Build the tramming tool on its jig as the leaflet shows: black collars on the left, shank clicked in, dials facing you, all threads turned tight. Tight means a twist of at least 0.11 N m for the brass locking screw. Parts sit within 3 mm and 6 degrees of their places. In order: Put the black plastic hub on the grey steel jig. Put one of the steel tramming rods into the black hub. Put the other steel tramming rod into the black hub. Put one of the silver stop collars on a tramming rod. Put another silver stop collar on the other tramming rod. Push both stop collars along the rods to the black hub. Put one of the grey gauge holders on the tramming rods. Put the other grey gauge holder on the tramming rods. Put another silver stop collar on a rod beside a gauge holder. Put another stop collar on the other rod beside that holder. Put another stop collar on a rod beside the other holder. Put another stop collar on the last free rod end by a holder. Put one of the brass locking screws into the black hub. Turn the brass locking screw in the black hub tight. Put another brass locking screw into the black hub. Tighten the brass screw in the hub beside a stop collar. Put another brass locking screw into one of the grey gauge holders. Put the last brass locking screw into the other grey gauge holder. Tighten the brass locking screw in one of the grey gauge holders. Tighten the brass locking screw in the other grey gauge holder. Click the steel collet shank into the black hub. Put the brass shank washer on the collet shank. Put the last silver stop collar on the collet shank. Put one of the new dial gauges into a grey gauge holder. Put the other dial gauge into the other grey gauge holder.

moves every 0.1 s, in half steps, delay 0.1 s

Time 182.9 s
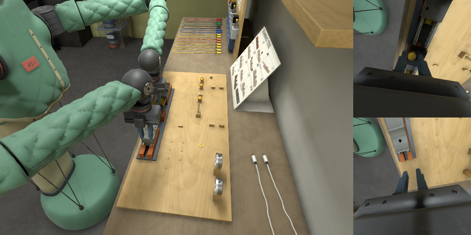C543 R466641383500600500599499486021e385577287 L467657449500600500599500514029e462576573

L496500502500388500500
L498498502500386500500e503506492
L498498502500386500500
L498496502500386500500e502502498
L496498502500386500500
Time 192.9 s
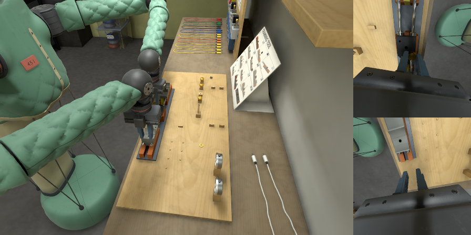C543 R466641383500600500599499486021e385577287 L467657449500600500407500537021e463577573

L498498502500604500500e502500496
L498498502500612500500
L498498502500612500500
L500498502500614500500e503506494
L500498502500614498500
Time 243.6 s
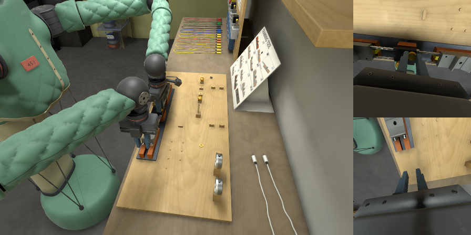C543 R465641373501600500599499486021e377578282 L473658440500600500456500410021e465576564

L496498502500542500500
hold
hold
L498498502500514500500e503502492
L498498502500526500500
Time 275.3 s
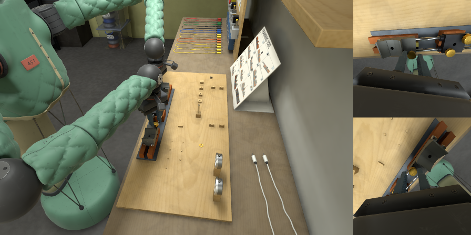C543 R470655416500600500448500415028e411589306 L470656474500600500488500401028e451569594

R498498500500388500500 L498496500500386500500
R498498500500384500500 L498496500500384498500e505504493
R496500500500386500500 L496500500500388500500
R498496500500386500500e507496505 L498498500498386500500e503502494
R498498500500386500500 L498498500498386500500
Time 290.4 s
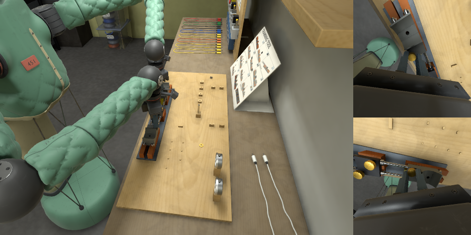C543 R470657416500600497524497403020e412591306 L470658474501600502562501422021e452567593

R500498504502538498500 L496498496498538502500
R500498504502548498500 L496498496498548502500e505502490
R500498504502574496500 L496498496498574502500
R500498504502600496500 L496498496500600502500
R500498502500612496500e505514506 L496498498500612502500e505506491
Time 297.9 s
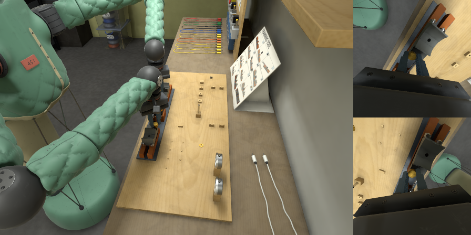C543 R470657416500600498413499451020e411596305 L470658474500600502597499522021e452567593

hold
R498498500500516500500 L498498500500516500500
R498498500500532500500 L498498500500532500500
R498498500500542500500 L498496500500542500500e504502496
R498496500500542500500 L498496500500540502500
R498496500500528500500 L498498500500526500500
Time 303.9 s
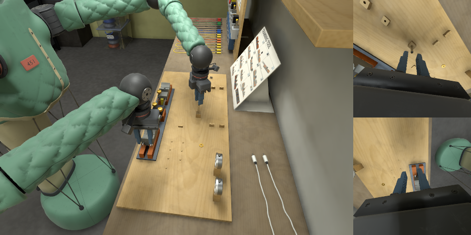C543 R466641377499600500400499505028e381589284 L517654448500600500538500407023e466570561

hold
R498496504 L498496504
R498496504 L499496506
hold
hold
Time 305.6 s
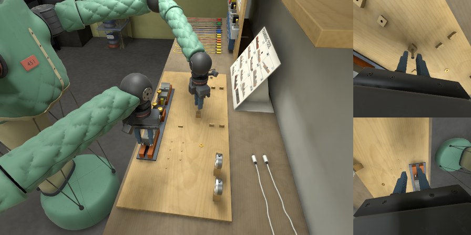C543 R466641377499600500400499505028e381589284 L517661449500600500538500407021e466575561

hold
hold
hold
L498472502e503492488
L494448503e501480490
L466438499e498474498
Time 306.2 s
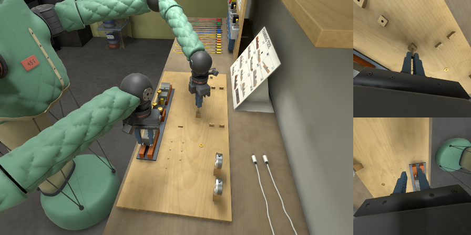C543 R466641377499600500400499505028e381589284 L517656449500600500538500407007e466571562

L429450496e495480509
R498496504 L393456494e493478513
L371460492e493480513
L359462491e493478511
L361464491e495480507
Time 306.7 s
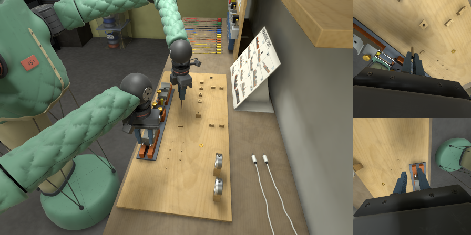C543 R466641378499600500400499505028e381589284 L487645446501600500538500407007e463563567

L379470491e498484498
L401478493e501492492
L439506495e505508491
L472528499e509522487
L490526501e507520491
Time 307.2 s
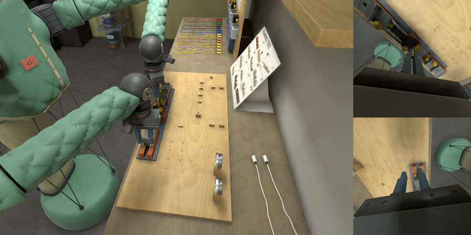C543 R466641377499600500400499505028e382589284 L470645445500600500538500407007e462561568

L496508502
hold
hold
hold
hold
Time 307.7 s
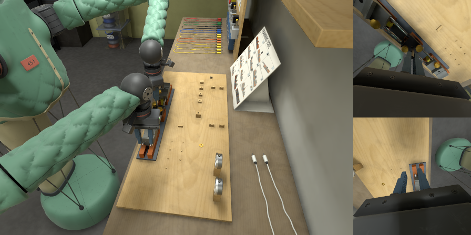C543 R466641378499600500400499505028e381589284 L470646445500600500538500407007e462561567

hold
hold
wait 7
L498500502
L498504504
L496508504
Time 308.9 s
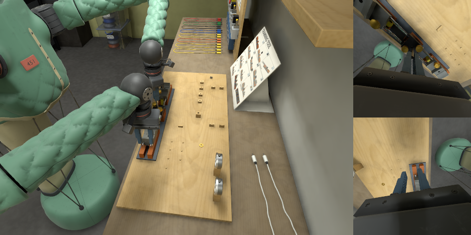C543 R466641377499600500400499505028e381589284 L470647445500600500538500407007e462562567

L496510502
L498510502
L500508502
L498508502
L498508502
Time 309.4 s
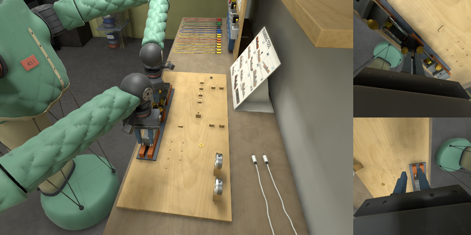C543 R466641378499600500400499505028e381589284 L470650445500600500538500407007e463564567

L498510502
L498508502
L498504502
L498500502
hold
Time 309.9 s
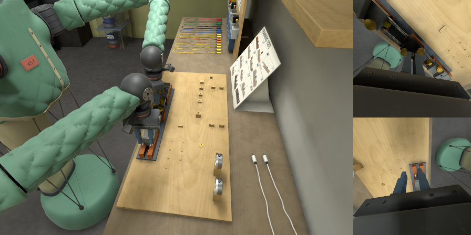C543 R466641378499600500400499505028e381589284 L470652445500600500538500407007e463565567

hold
hold
L498498502500500500510
L498498502500500500507
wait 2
L498496502
L498486502
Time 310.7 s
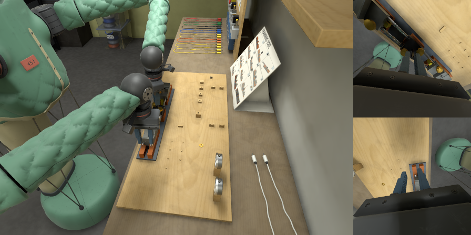C543 R466641378499600500400499505028e381589284 L470652445500600500538500407014e463565567

L498474502
L498472502
L496478502
L498486502
hold
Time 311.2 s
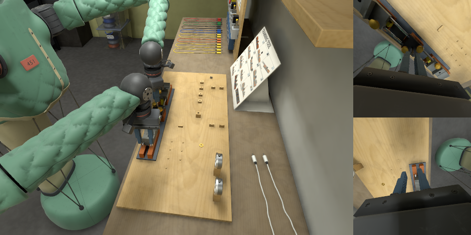C543 R466641378499600500400499505028e381589284 L470647445500600500538500407014e463563568

hold
L498498502500500500486
hold
hold
hold
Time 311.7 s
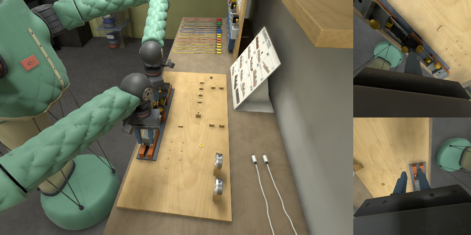C543 R466641378499600500400499505028e381589284 L470647445500600500538500407000e463563568

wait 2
L498504502
L498512502
L498516502
L498514502
L496514502
L496518502
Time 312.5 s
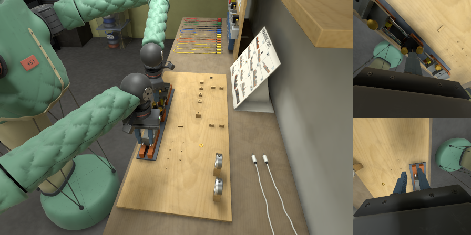C543 R466641378499600500400499505028e381589284 L470649445500600500538500407000e463564567

hold
hold
R521508512500492500500 L499492506
R546520524500482500500 L499468514
R574534540500464500500 L509462551
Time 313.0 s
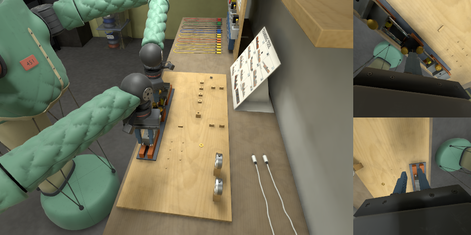C543 R469643379499600500400499501028e386591287 L470648445500600501538500407000e462564569

R589542550500444498500 L519472595e465496585
R597546556500424498500 L524484632e450502613
R599546555500410498500 L525488646e439506624
R601548551500404498500 L528490650e433518623
R601550551500406498500 L529490648e428518615
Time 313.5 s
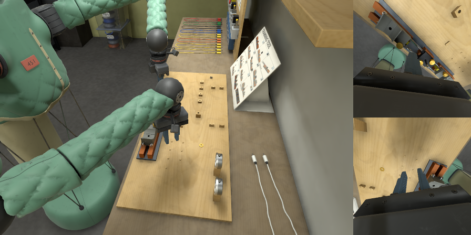C543 R493654391499600500417499445028e407596302 L476643473500600500538500407000e448563597

R603550549500420498500 L531490646e424520609
R597548547500438498500 L529490638500500500500e424518595
R572546536500460498500 L523492618e436514572
R546542524500478498500 L517492595
R521526506500492498500 L509494551
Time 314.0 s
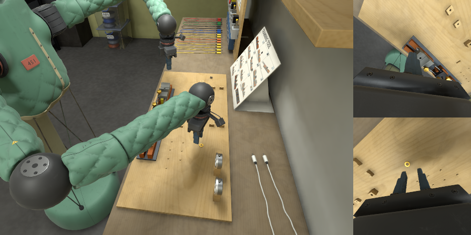C543 R516667402499600499459499409028e422601319 L483642507500600499538499407000e428567622

L501494514
hold
hold
hold
hold
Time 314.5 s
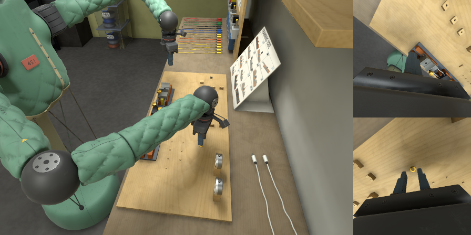C543 R518670403500600499461499408028e423601319 L484641511500600500538500407000e427567623

hold
hold
L497496494
R495498492 L497496490
hold
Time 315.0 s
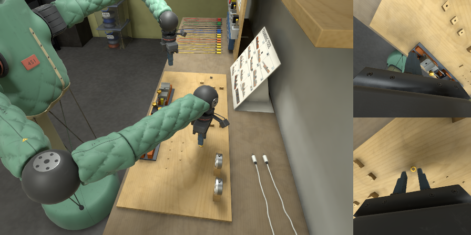C543 R518670403500600499461499408028e423601319 L484641511500600500538500407000e427567623

hold
R498496498
hold
hold
hold
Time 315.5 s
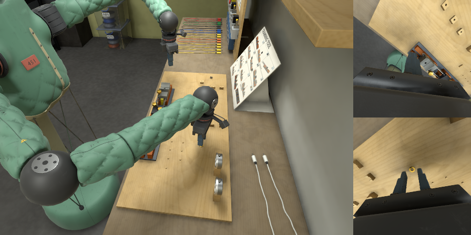C543 R517670402500600499461499408028e423601319 L484641511500600500538500407000e428567623

hold
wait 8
R498508500502498500500
R496520500
R496528500
R496526498
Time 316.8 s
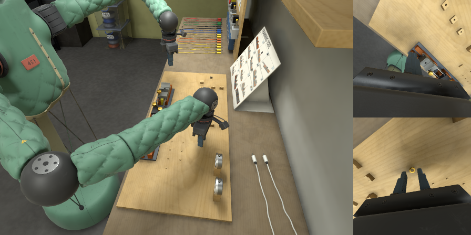C543 R517673402500600500462500408028e422603319 L484641511500600500538500407000e428567623

R496516498
hold
R498498500
hold
hold
R498496498
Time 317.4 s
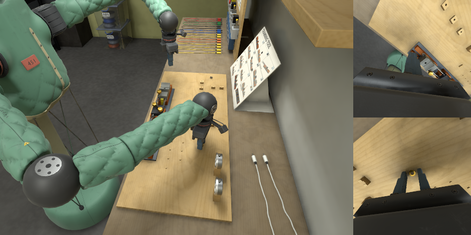C543 R517676403500600500462500408028e422605319 L484641511500600500538500407000e428567623

R498496498502500498479
hold
R498498498500500500500
hold
hold
hold
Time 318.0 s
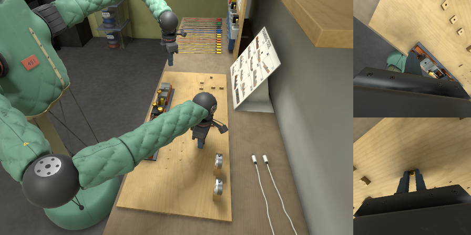C543 R517676402500600500462500408016e422605319 L484641511500600500538500407000e428567623

hold
hold
R498472498
R494446501
R479424516e506466501
R457420534 L496496498
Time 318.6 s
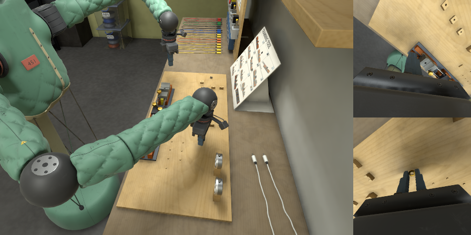C543 R516667404500600501462500408016e422600318 L484641511500600500538500407000e428567623

R431426558
R409440577500502500500
R399454587
R398462590
R396464592
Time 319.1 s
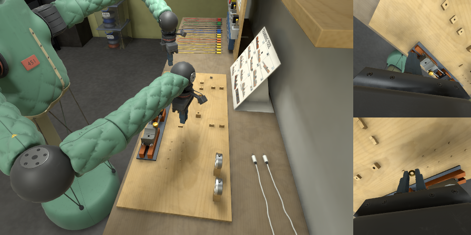C543 R492652425501600500461501408016e423595318 L484641511500600500538500407000e428567623

R396466590
R405468581e525490530
R418474572
R439486554
R459500536
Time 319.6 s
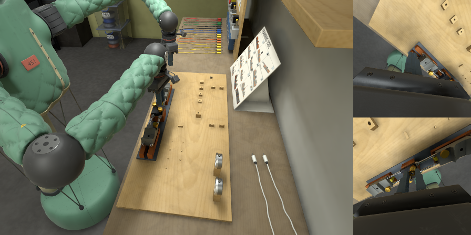C543 R472647443501600500461500408016e428592324 L484641511500600500538500407000e428567622

R479502516
R490500503
R496498498
hold
hold
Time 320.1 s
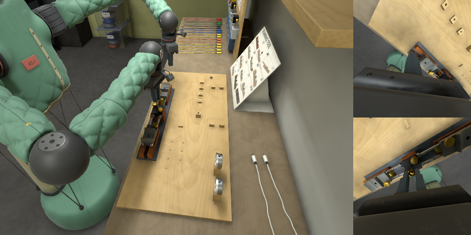C543 R470647445500600500461500408016e428593325 L484641510500600500538500407000e428567622

hold
hold
R498498500
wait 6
R498500498
R496504498
R496508498
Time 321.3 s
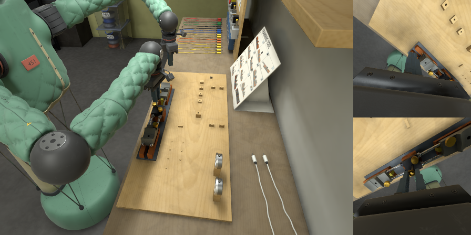C543 R470648445500600500461500408016e429593325 L484641511500600500538500407000e428567622

R496510498
R496508498
R498508498
R498506498
hold
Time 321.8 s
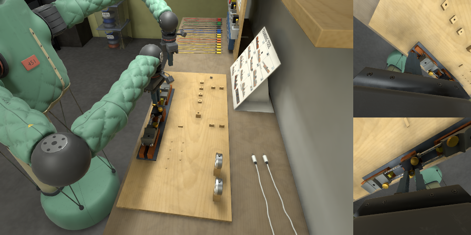C543 R470651445500600500461500408016e428595325 L484641511500600500538500407000e428567622

hold
hold
R498502498500524500500
R498508498500548500500
R498514498500564500500
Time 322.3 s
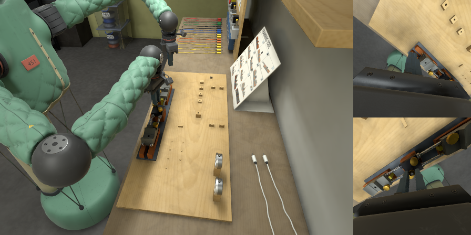C543 R470652445500600500447500415016e428596325 L484641511500600500538500407000e428567622

R498516498500566500500
R498524500500550500500
R498530500500528498500
R498530498500510498500
R496526498
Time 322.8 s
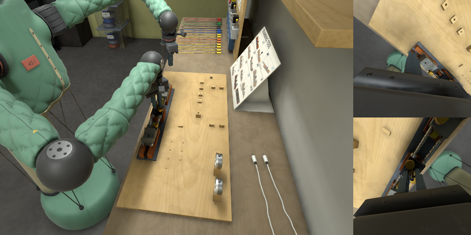C543 R470659445501600500420501440016e428601326 L484641511500600500538500407000e428567622

hold
R498504498
hold
R498498498
R498498498500500500510
R498498498500500500508
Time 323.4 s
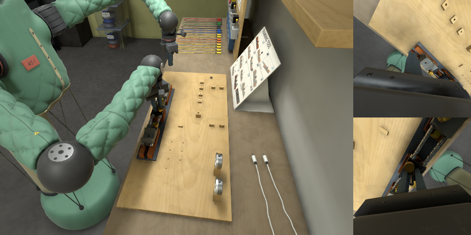C543 R470661445501600500420500440020e428602326 L484641511500600500538500407000e428567622

hold
hold
hold
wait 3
R498472498e504484504 L523508508500500500510
R498444498 L550520518
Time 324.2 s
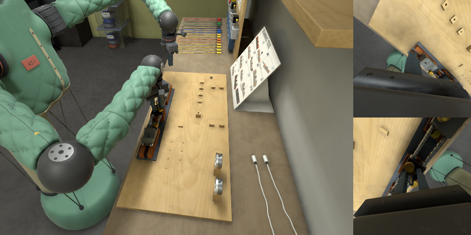C543 R470661445500600500420500440024e428601326 L484641511500600500538500407000e428568622

R498424498502502500500 L581534529
R497426488500504500500 L600542535500500500521e530522475
R495436446500510500500 L610546540e535522469
R493454398500518500500 L612546540502500498504e539518462
R487472361502528500500 L614548538e542526458
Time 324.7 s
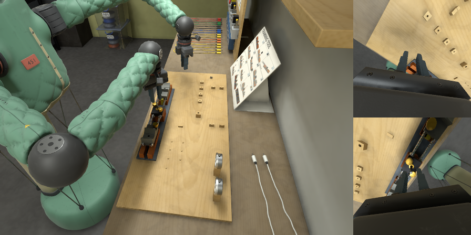C543 R470644438501600500417501444024e422592317 L508652520499600499538500407027e434572617

R487486353500534500500 L612544536e546530454
R488492350500540502500 L612544540500500498500e548532449
R489496354500542502500 L608548540e545532448
R489496356500538500500 L581548533e540530452
R489492358498532500500 L552540519
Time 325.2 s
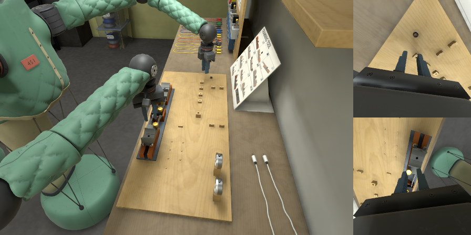C543 R467642401500600501404501474024e395591293 L537665530499600500538500407027e442578608

R489494376498522500500 L523522508
R490496407500514500500
R493496448
R498498480 L498498500
hold
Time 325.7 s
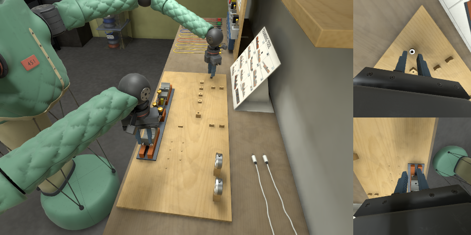C543 R465641377501600501401501488024e379591283 L541669531500600500538500407027e444580606

R500498502
Re513496507
hold
L496494502
L496494504
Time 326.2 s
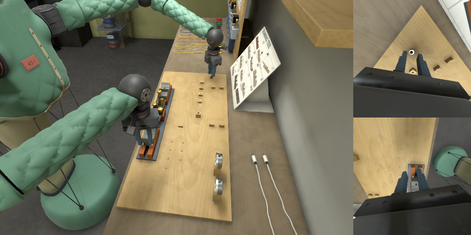C543 R466641377501600500401501488024e379590283 L542670531500600500538500407027e444580606

hold
hold
hold
L498492500500520500500
L498488500500536500500
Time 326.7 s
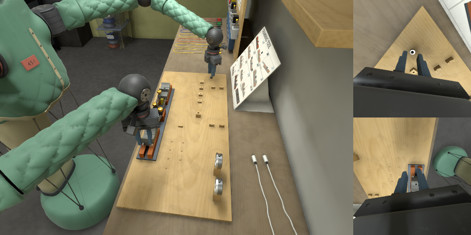C543 R466641377501600500401501488024e380590283 L542669532500600500533500406027e444580607

L498494502500538500500
L498502502500530500500
L498504502500516500500
hold
hold
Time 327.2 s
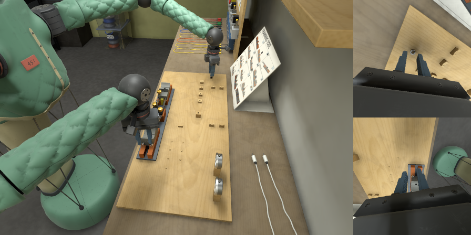C543 R466641377501600500401501488024e380590283 L542670532500600500513500401027e443581607

hold
L498508498
L500520498e516508478
L500528498502502498500e516514478
L500524498e514516481
R498498500 L498516500
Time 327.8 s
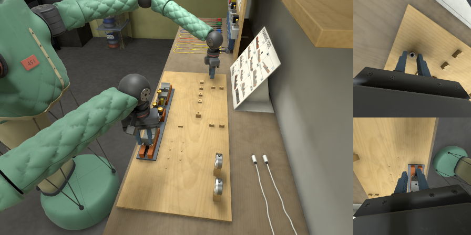C543 R465642377500600500401500488024e380591283 L542675532500600501512501401027e444582606

hold
hold
hold
hold
hold
L500498498
